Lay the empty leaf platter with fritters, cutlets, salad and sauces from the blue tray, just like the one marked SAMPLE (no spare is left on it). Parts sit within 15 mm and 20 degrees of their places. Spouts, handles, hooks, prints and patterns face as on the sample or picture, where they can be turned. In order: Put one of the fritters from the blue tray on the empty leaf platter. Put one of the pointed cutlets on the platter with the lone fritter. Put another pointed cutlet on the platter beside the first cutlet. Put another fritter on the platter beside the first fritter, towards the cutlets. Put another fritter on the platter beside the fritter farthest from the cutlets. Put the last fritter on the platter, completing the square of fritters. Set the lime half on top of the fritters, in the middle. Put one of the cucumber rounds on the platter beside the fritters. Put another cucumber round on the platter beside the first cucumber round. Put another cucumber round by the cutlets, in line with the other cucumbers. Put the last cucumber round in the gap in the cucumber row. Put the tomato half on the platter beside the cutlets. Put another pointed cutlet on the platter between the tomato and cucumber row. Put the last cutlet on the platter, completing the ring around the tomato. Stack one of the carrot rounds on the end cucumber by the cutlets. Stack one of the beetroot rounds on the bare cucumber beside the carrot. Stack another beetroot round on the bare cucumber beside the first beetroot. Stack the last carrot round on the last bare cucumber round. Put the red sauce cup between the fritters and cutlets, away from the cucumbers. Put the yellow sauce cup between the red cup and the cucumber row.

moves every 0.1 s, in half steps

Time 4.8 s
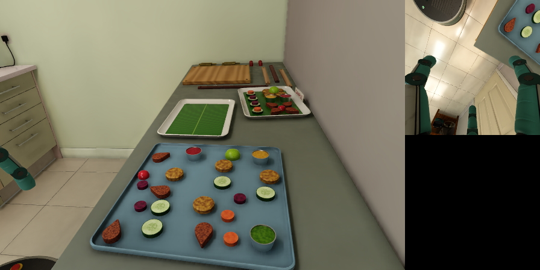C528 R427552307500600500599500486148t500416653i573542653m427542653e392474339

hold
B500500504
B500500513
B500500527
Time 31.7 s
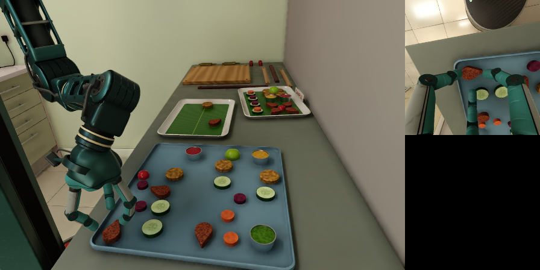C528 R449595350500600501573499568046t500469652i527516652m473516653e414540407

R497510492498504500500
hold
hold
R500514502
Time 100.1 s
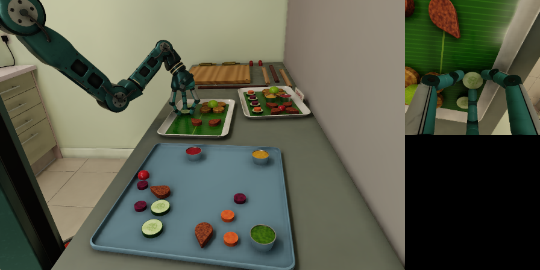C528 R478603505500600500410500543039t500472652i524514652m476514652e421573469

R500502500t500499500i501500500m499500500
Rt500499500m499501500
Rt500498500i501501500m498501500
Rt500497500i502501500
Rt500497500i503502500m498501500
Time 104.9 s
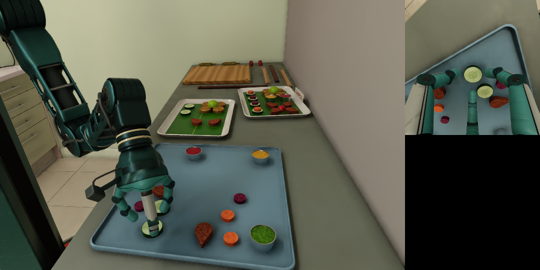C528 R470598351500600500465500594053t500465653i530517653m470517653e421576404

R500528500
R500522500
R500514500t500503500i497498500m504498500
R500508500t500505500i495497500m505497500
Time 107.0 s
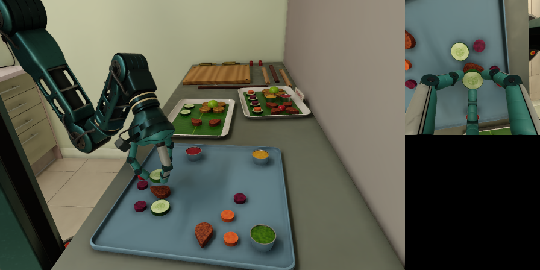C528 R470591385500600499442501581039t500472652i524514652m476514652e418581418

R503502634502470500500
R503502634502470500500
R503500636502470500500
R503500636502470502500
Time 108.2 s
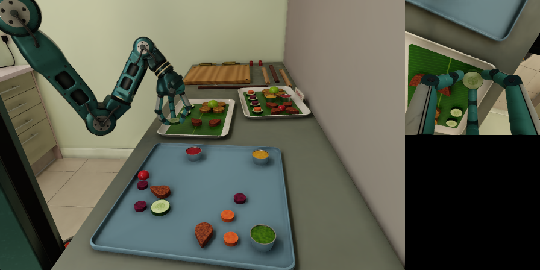C528 R472593464500600499405500531039t500472652i524514652m476514652e414583448

R501524544502490500500
R501520520
R500512504502498500500
hold
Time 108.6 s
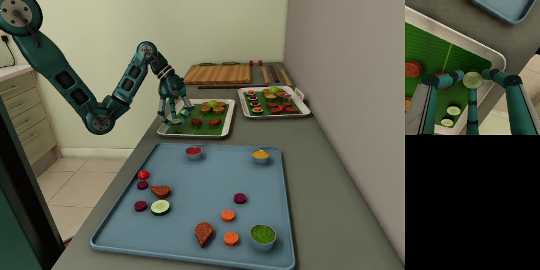C528 R472597470500600500404500527039t500472652i524514652m476514652e412583449

hold
hold
R500510500
R500520500
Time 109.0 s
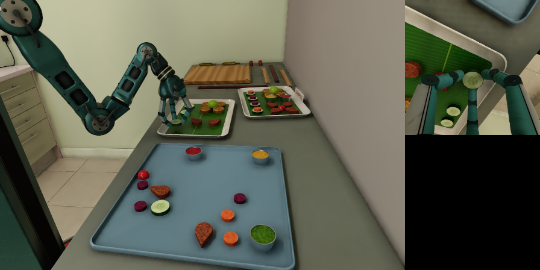C528 R472599470500600500404500527039t500472652i524514652m476514652e412584449

R500524500
R500520500i493495497m506496498
R500514500
R500510500t500504499i495496498m505497498
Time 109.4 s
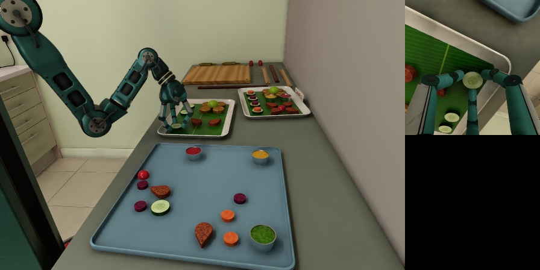C528 R472603470500600500404500527039t500472652i524514652m476514652e410584447

R500506500t500501500i498499500m502499500
Rt500499500i501500500m499500500
Rt500499500i501501500
Rt500498500i502501500m499501500
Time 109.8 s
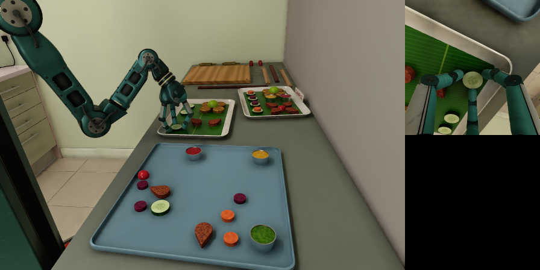C528 R472603470500600500404500527042t500471652i526515653m475515653e410585447

Rt500498500i502501500m498501500
Rt500497500i502501500m497502500
Ri502501500
hold
Rt500499500
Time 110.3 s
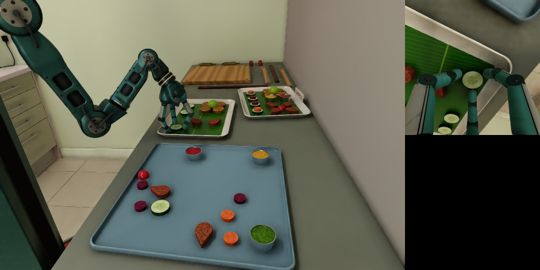C528 R472603470500600500404500527049t500467652i528516653m472516653e409585447

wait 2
R500492500
R500478500
R502456502502502500500
R504440504506508500500t500498500i502501499m498501499
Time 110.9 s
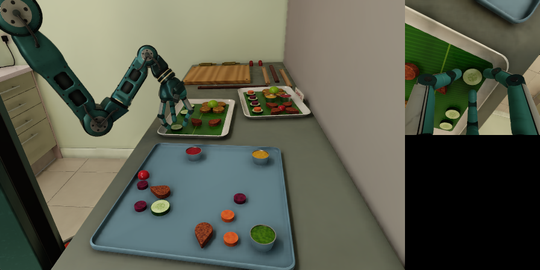C528 R472599471500600501404500527049t500467652i528516653m472516653e412584448

R514436505516520499500
R525444508526534498500i501501500m499501500
R535462512536542496500
R539478511540546493500
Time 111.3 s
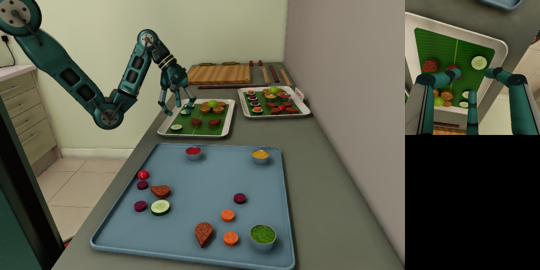C528 R476587473504598517411495546053t500465652i530517652m470517652e420580451

R543488507542550495500
R544490503542554497500
R546492497542556497500
R549492491544558497500
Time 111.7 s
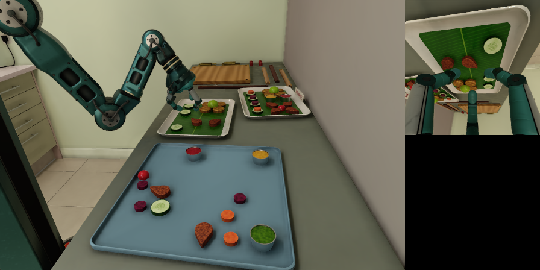C528 R486585474518589542434480572053t500465652i530517653m470517653e423579447

R555488482546562497500
R559480476546564497500
R564474464548568497500
R567470453550572497500
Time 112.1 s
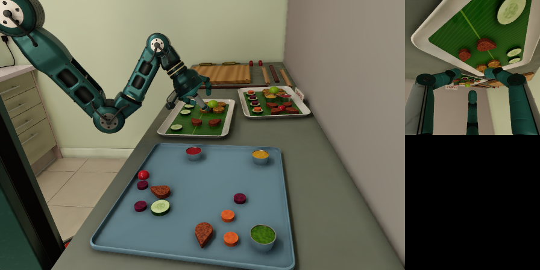C528 R499581470542572555469454583053t500465652i530517653m470517653e425579442

R568468439552576497500
R565468427552578495500
R562470412552580497500
R555472400554582496500
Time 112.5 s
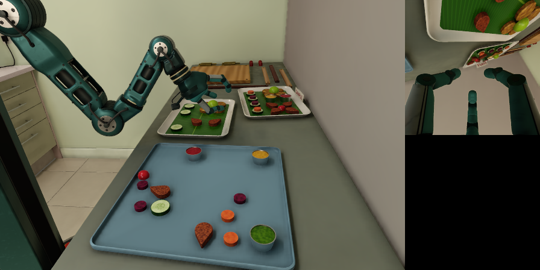C528 R513574455572551546510426566053t500465652i530517653m470517653e427579436

R549476387556584496500
R538482377556586498500
R525488368556588500500
R511494363556590500500
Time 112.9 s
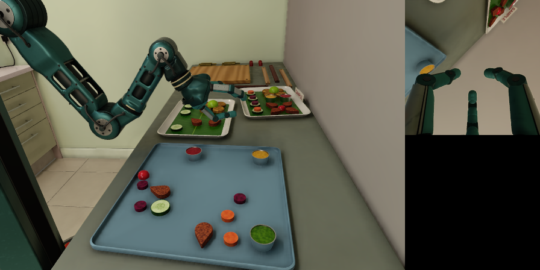C528 R522569429592538512536408517053t500465652i530517653m470517653e429578429

R497502362556590500500
R485508365556588500500
R471516370556588502500
R460520376556588502500
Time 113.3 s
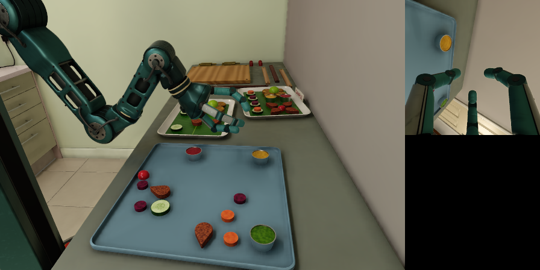C528 R519571400586542471528414458053t500465652i530517653m470517653e429577422

R448526387556586504500
R441530400554582504500
R434532414552580505500
R431532426551578507500
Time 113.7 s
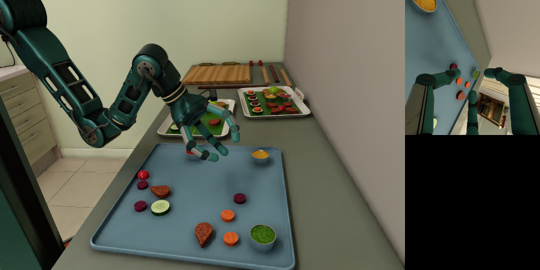C528 R507578378559561447493439421053t500465652i530517653m470517653e428576414

R432532440551574507500
R433528450548570505500
R435522462546568505500
R438516472544566505500
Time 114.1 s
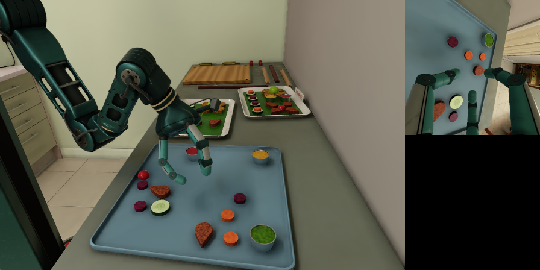C528 R492584367529582450453467418053t500465652i530517653m470517653e426575408

R443512482544562505500
R447510488544560503500
R451508493542556503500
R456508497540554503500
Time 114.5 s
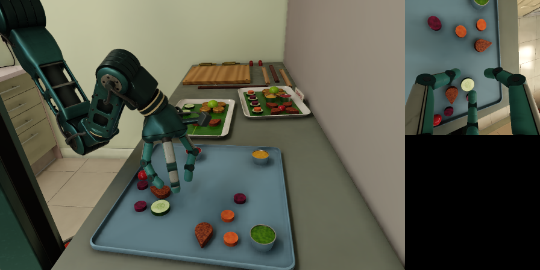C528 R480587365509595470422488438053t500465652i530517653m470517653e424574402

R462512501538550503500
R466520504536546504500
R474530506530538504500
R482534505522528503500
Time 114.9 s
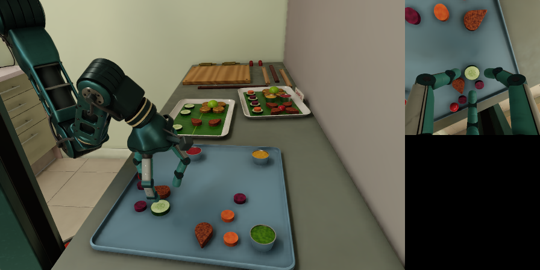C528 R473591366501600494406499465053t500465652i530517653m470517653e420575399

R490530503512516501500
R496522500
R498512500
R500504500500500500500
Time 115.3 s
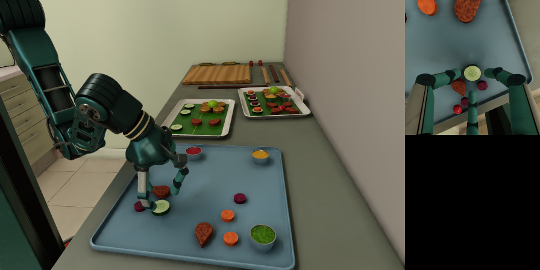C528 R472595367500600500404500472053t500465652i530517653m470517653e418576400

hold
hold
R500514500
R500528500
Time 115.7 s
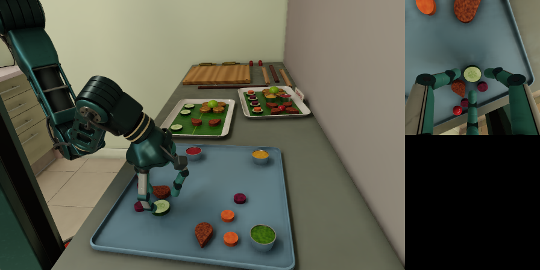C528 R472597366500600500404500472053t500465652i530517653m470517653e417576401

R500534502
R500528502
R500522500
R500516500t500502500i497499500m503498500
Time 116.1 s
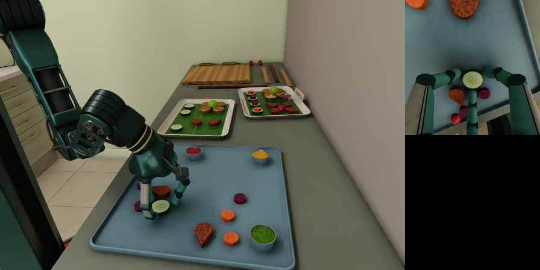C528 R472603367500600500404500472052t500465652i530517653m470517653e416578403

Rt500505500i496497500m505497500
Ri495497500
Rt500505500i496497500m505497500
Rt500505500i496497500m505497500
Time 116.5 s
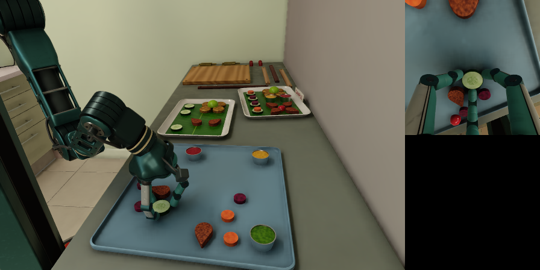C528 R472603367500600500404500472042t500471652i525515653m475515653e415578403

Rt500505500i499500500m501500500
Rt500502499i496498498m504498498
Rt500504498i492495497m508495497
R500500500
R500490500
R500478502t500505498
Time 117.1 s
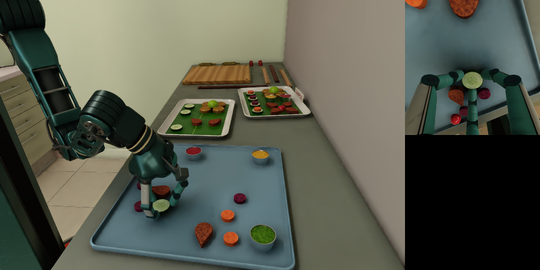C528 R472602367500600500404500472039t500472652i524514652m476514652e415578403

R501460512
R502448530500498500500
R502452566500490500500
R503466604500484500500
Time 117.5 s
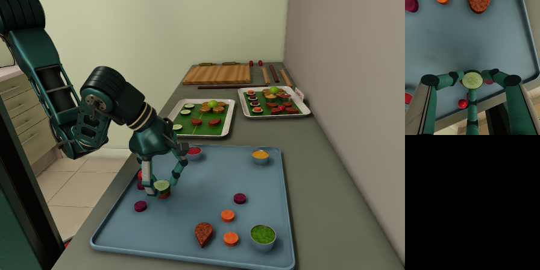C528 R472593376500600500405500468039t500472652i524514652m476514652e418577403

R503484628500480500500
R503496636500478500500
R503500638502476502500
R503500636502476502500
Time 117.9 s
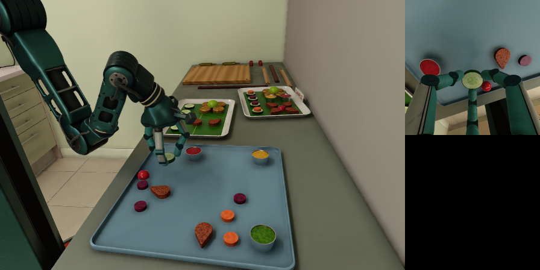C528 R473591404500600499412500453039t500472652i524514652m476514652e417581415

R503500634502474500500
R503502636502470500500
R505500636502466500500
R505500636502464500500
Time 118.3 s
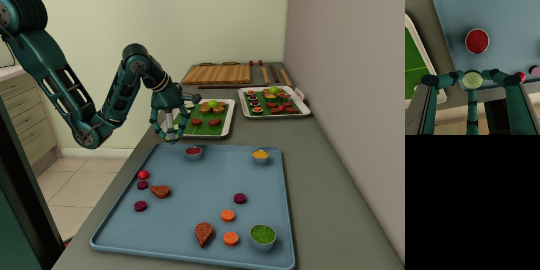C528 R473592432500600499424500435039t500472652i524514652m476514652e417583426

R505500636502462500500
R505500636502462500500
R505500636502462500500
R505500636502460500500
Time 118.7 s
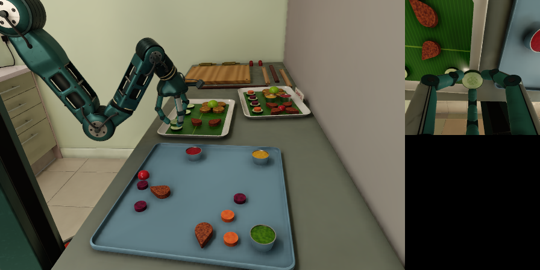C528 R474592460500600499445499417039t500472652i524514652m476514652e419582437

R505504632502462500500
R506508626502464500500
R505516604502470500500
R503524578502478500500
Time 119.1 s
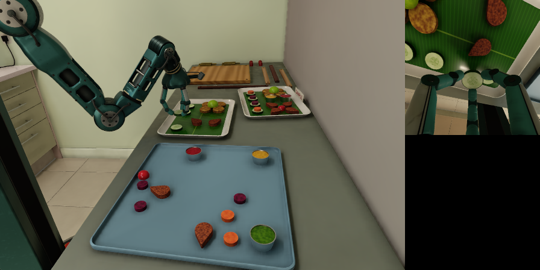C528 R474594484500600499466499406039t500472652i524514652m476514652e423580447

R503524544502488500500
R503520520502494500500
R502512504
hold
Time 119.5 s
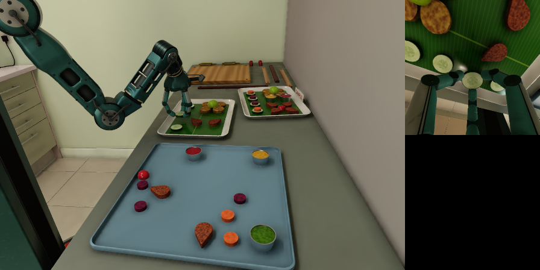C528 R475598488500600500470500405039t500472652i524514652m476514652e422580449

hold
hold
R500510500
R500520498
R500522498
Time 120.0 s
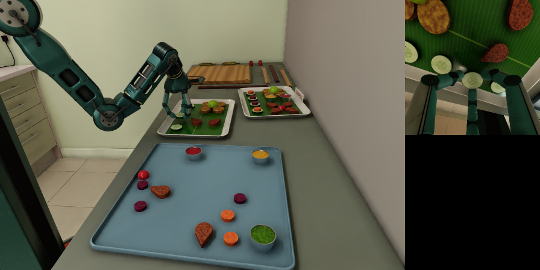C528 R475600488500600500470500405039t500472652i524514652m476514652e421580448

R500518500
R500516500
R500512500t500503499i495497498m505497498
Rt500501500i498499500m502499500
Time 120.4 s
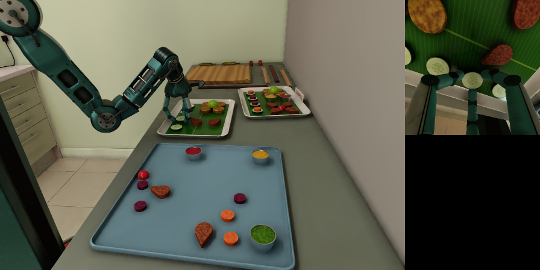C528 R475603488500600500470500405039t500472652i524514652m476514652e419581448

Rt500499500i501500500m499500500
Rt500499500i501501500m499501500
Rt500498500i502501500m498501500
Rt500498500i502501500m498501500
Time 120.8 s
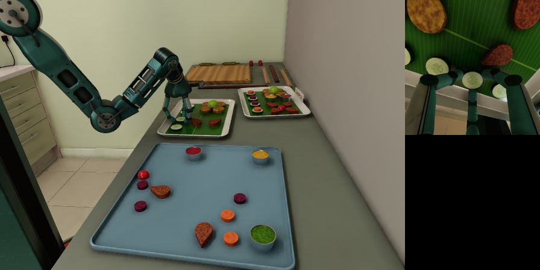C528 R475603487500600500470500405043t500470652i526515653m474515653e419581448

Rt500498500i502501500
Ri502501500m498501500
Rt500499500
Rt500499500
hold
Rt500499500
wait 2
R500490500
